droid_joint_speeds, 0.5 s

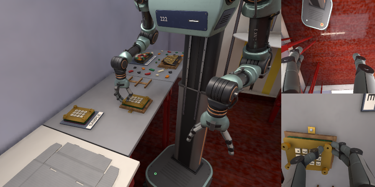R joints -38 21 120 17 -80 73, 211 -304 55, 0 0 -100, 47 -88 0, 19, tips 0 -20 145, 12 16 146, -12 17 146. L joints -28 4 128 4 -100 -75, 263 250 115, 0 0 -100, -21 98 0, 126, tips 0 75 145, 12 -74 147, -12 -74 147. Torso joints 924. Base. Camera 735 385 621, -59 -61 -53, -69 72 -6

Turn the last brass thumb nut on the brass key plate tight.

[0.00, 0.00, 0.00, 0.00, -0.01, -2.13, 0.84, 0.000, 0.002, 0.000, 0.000, 0.007, 0.000, 0.000, 0.005, 0.000, 0.00, 0.00, 0.00, 0.00, 0.00, 0.00, 0.00, 0.000, 0.000, 0.000, 0.000, 0.000, 0.000, 0.000, 0.000, 0.000, 0.000, 0.000, 0.000, 0.000]
